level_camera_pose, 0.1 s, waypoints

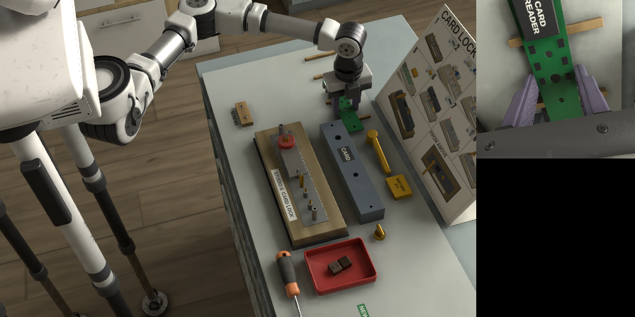R 166 1132 1082, -1 100 1, 97 0 24, 41. Base. Camera 2013, -7 77 64, 100 10 0
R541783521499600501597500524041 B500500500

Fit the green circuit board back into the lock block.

R542776520500600500597500523033
